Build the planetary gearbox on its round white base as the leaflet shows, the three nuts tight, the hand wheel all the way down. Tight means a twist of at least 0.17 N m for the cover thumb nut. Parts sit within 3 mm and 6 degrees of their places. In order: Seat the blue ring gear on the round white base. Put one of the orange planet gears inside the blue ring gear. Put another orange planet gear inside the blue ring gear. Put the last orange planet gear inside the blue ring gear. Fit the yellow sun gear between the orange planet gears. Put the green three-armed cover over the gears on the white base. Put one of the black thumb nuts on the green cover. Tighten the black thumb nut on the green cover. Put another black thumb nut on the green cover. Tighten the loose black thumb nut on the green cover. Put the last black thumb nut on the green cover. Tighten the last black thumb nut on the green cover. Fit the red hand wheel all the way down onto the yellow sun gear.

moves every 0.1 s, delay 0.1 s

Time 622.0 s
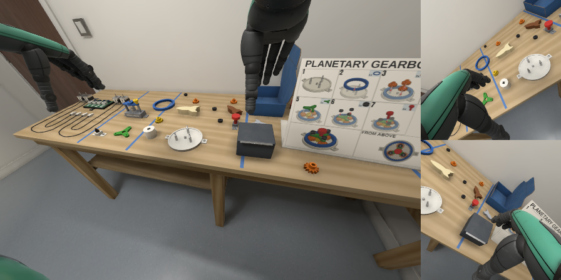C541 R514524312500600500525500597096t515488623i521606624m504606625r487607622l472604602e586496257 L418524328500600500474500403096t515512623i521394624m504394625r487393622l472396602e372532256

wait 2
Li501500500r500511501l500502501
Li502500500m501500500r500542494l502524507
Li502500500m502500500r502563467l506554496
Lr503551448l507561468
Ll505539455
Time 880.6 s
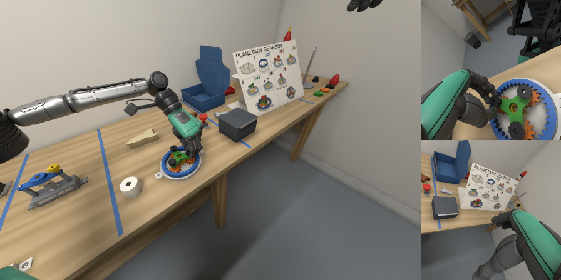C541 R556496314500600500509500600096t515488623i521606624m504606625r487607622l472604602e602497240 L475577331501600500425501566013t510466623i525435626m505442624r490458556l478458551e399524292

L497500497500527501500t503487496i497515495m501500500
L497500497500516501500t503487496i497513496
hold
L496500498t504486496i499514496
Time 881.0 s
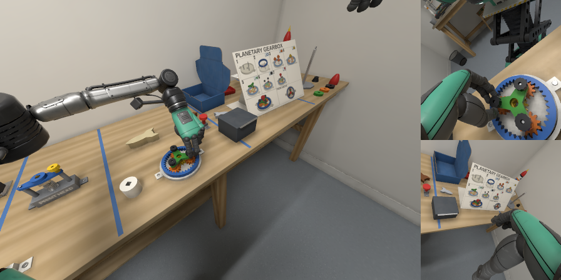C541 R556496314500600500509500600096t515488623i521606624m504606625r487607622l472604602e602497240 L475577331501600500445501584014t511467624i523436626m506441624r490457556l478458551e405524296

Lt505485495i499514495
Lt503492498i499508498
Lt500499500i499501500m500501500
Lt499501500i499499500m500499500
Lt500501500i500498500m500498500
Lt500502500i500498500m500497500
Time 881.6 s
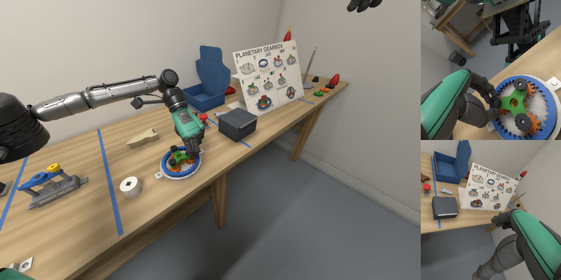C541 R556496314500600500509500600096t515488623i521606624m504606625r487607622l472604602e602497240 L475577331501600500445501584017t510469624i523434626m506441625r490457556l478458551e406524296

Lt500502500i500498500m500497500
Lt502508500i500494499m501490500r500501502l500501502
L497501499501500501500t503512500i500489499m501483500r500502506l500502505
Lt503514500i500488499m501480500r500501505l500501504
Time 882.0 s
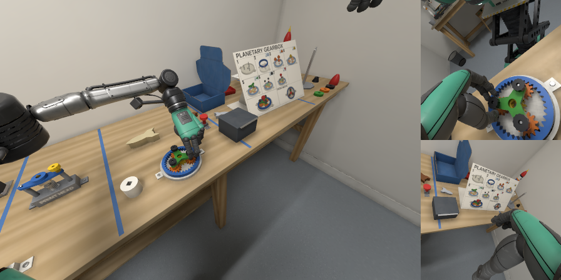C541 R556495314500600500509500600096t515488623i521606624m504606625r487607622l472604602e603498240 L475578331500600499446501584028t511474624i523430626m506433625r490458557l478459552e406524296

L500500500t503510500i500493500m500489500r500501503
Lt502505500m500498500r500500502l501500502
Lr500500502
Lr500500502l500500502
L500499500r500500502l500500502
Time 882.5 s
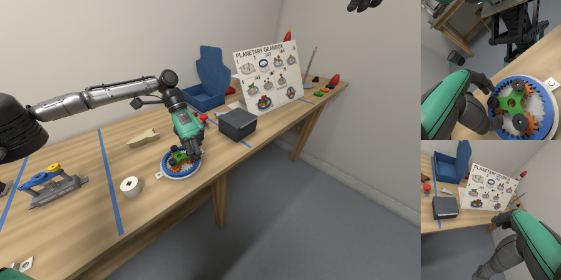C541 R556495314500600500509500600096t515488623i521606624m504606625r487607622l472604602e603498240 L474578331500600500446500584051t515486624i523420626m507420625r490459563l479460557e405524296

L500495500r500500502
L500488500r500500502
L500480503500497500500l500500501e500491499
L502473509500489500500r500501501e500487498
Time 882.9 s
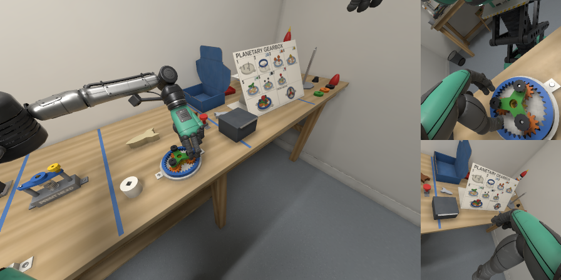C541 R556495314500600500509500600096t515488623i521606624m504606625r487607622l472604602e603498240 L474574331500600500445500584051t515486624i523420626m507420625r490459565l478460559e406524296

L504471518500481500500
L505474528500474500500l501501501
L506482534500470500500
L507487537501468500500
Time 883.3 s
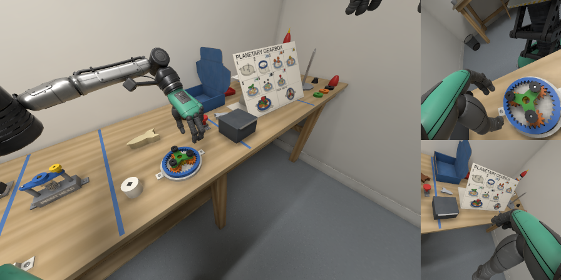C541 R556496314500600500509500600096t515488623i521606624m504606625r487607622l472604602e603498241 L476564340500600499423500563051t515486624i523420626m507420625r490460566l479461560e406520296

L507492536501468500500e504495502
L506494535501468500500e504492501
L506496535501468500500
L506496535502468500500
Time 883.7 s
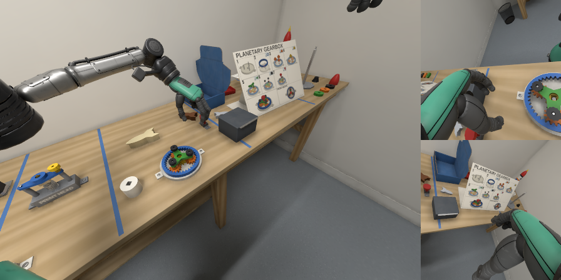C541 R556496314500600500509500600096t515488623i521606624m504606625r487607622l472604602e603498240 L479560355500600499402500521051t515486624i523420626m507420625r490460566l479461560e408518296

L506500535502468500500
L506500537501468500500
L507502538501469500500e514494505
L507504538502471500500e518491506
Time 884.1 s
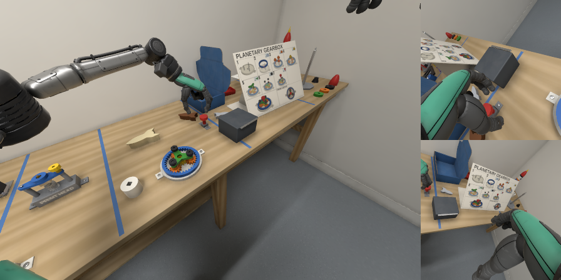C541 R556496314500600500509500600096t515488623i521606624m504606625r487607622l472604602e603498240 L482560370500600499403500475051t515486624i523420626m507420625r490460566l479461560e412516298

L506507534502475500500
L505511527501480500500
L503514518501486501500
L502514508501493501500
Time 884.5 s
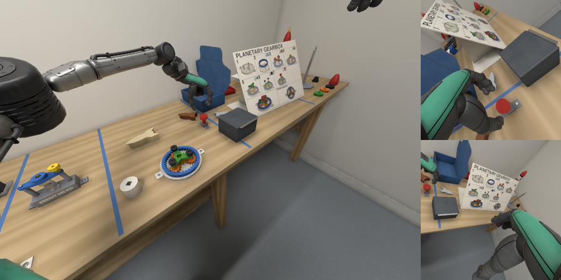C541 R556495314500600500509500600096t515488623i521606624m504606625r487607622l472604602e603498240 L485563383500600499417500444051t515486624i523420626m507420625r490460566l479461560e419514300

L500511502
hold
hold
hold
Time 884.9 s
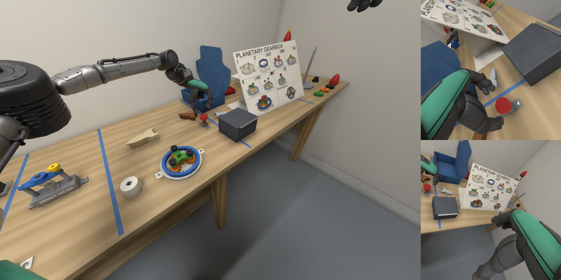C541 R556495314500600500509500600096t515488623i521606624m504606625r487607622l472604602e603498240 L485567385500600500419500441051t515486624i523420626m507420625r490460566l479461560e421516301

hold
L501505499
L502511498
L501517498500501500500
L501519499
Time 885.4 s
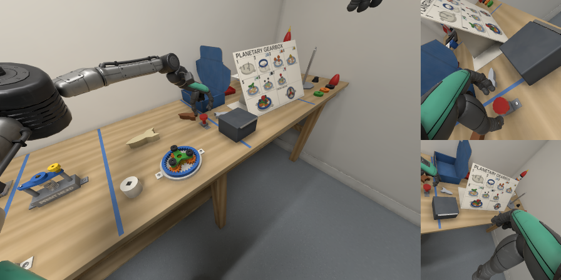C541 R556495314500600500509500600096t515488623i521606624m504606625r487607622l472604602e603498240 L485570384500600500419500441051t515486624i523420626m507420625r490460566l479461560e420516301

L500516500
L500512500
hold
L500501499
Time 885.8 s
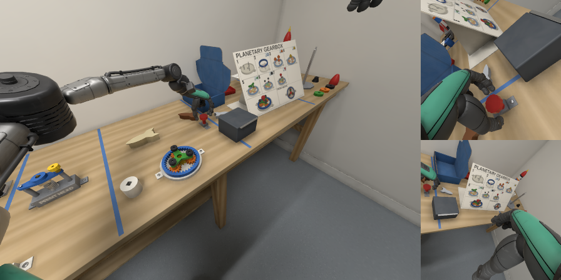C541 R556495314500600500509500600096t515488623i521606624m504606625r487607622l472604602e603497240 L485577384500600500419500442051t515486624i523420626m507420625r490460566l479461560e420520302

hold
hold
Lt500497500i500503500m500502501
Lt500495500i500505500m500504501
Lt500495500i500505500m500505500
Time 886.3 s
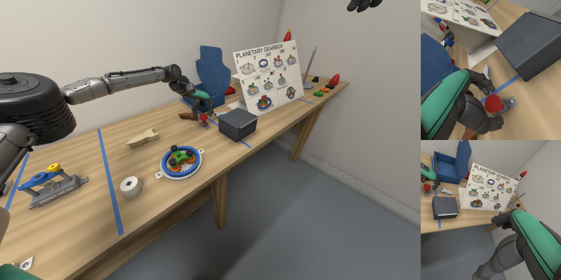C541 R556495314500600500509500600096t515488623i521606624m504606625r487607622l472604602e603498240 L485577384500600500419500442049t515485624i523422626m507421625r490460566l479461560e420520302

Lt500495500i500505500m500506500
Lt500496500i500505500m500506500
L500500500t500496500i500506500m500505500
Lt500496500i500506500m500506500
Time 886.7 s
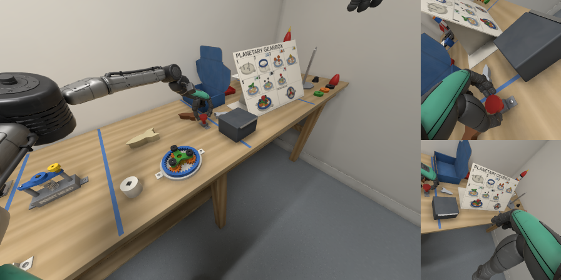C541 R556495314500600500509500600096t515488623i521606624m504606625r487607622l472604602e603498240 L485577384500600500419500442036t515479624i523429626m507428626r490460566l479461560e420520302

Lt500496500i500506500m500503500
Lt500501500i500503500m500500499
Lt500492498i500504499m499504498r500500499l500500499
Lt501483496i499507498m499508497r500500497l500500497
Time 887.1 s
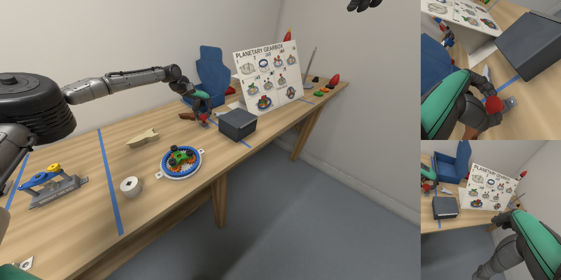C541 R556495314500600500509500600096t515488623i521606624m504606625r487607622l472604602e603498240 L485577384500600500419500442033t515480625i524433626m507430625r490460566l479461560e420520302

Ll501500497
L500498500i499507498m500508498r500500497
L500492500r500500497l501499497
L499483499e500489498
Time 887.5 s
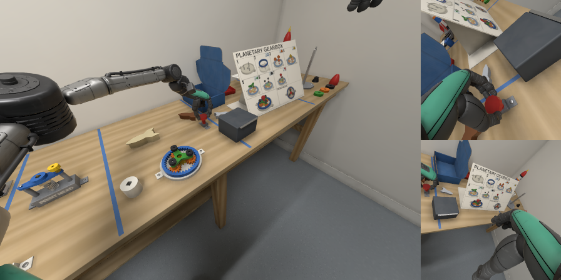C541 R556495314500600500509500600096t515488623i521606624m504606625r487607622l472604602e603497240 L485576384500600500419500442030t515477624i524433626m506431625r490460563l479461557e420520302

L498473495i499507498r500500497l500500498
L497466488r500500497l500500498
L492467476
L488472465t501483496i499508498m500509497r500499498l500499498
